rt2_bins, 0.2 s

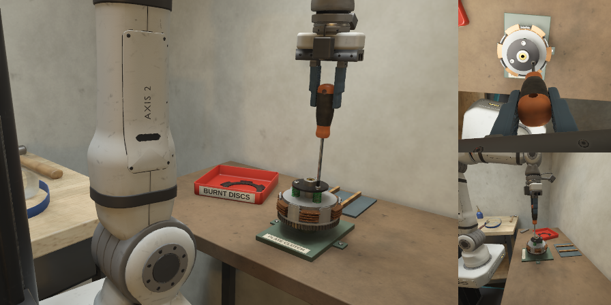R 441 3 289, 1 0 -100, 33 -94 0, 31. Camera -158 -445 384, 61 75 -26, 78 -63 2

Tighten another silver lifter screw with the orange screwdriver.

0 127 129 128 129 128 36 255
